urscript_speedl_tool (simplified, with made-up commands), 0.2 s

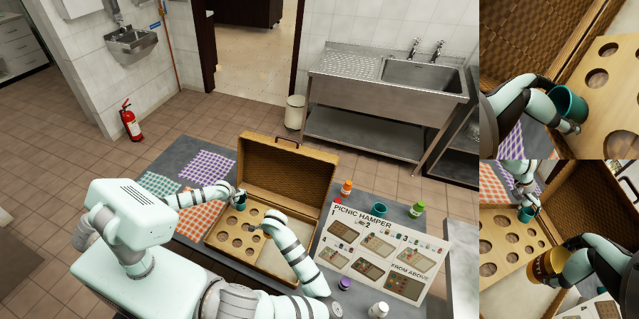R 83 913 546, 0 100 0, 15 0 99, 48, tips 13 10 104, 18 70 105, 3 70 105. L -46 1076 785, 1 100 -1, -69 0 -72, 72, tips 13 3 104, 18 -82 106, 4 -82 105. Base. Camera 1944, -3 70 71, 100 5 0

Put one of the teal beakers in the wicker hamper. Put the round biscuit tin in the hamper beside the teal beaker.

right: speedl(in_tool([0.000, 0.000, 0.000, 0.00, 0.00, 0.00]), a=5)
right: rq_move(151)
right: set_thumb([0.000, 0.000, 0.000])
right: set_index([0.000, 0.000, 0.000])
right: set_middle([0.002, -0.005, -0.003])
left: speedl(in_tool([-0.001, 0.003, -0.081, 0.00, 0.00, 0.00]), a=5)
left: rq_move(27)
left: set_thumb([0.000, 0.000, 0.000])
left: set_index([0.000, 0.000, 0.000])
left: set_middle([0.000, 0.000, 0.000])
set_base([0.000, 0.000, 0.00])
